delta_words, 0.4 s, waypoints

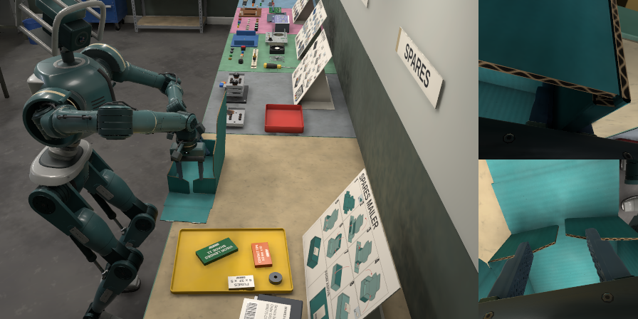R -167 861 1238, 3 100 0, -100 3 7, 59. L -132 918 1495, 51 86 -5, 6 2 100, 11. Base. Camera 944, 0 54 84, 100 0 0

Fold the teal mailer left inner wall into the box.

R left 15 up 40 near 15 tipaway 5 ccw 13 tipright 1 close 5 L right 2 down 18 away 3 tipaway 1 ccw 1 close 2 B500500500
